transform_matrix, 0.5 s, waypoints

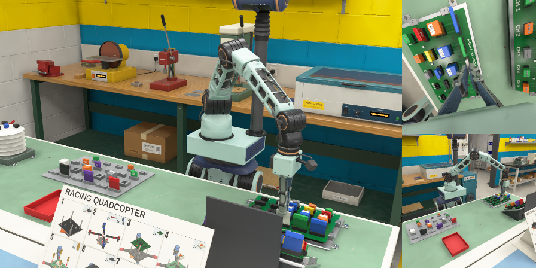R 409 440 88, 0 0 -100, 100 1 0, 6. Base. Camera 1628 828 744, -83 -47 -32, -50 87 2
matrix: -0.013 1.000 -0.001 0.409 1.000 0.013 -0.001 0.440 -0.001 -0.001 -1.000 0.088; gripper: 0.006
base: 0.000 0.000 0.000

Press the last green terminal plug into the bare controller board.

matrix: -0.013 1.000 -0.001 0.409 1.000 0.013 -0.001 0.440 -0.001 -0.001 -1.000 0.096; gripper: 0.022
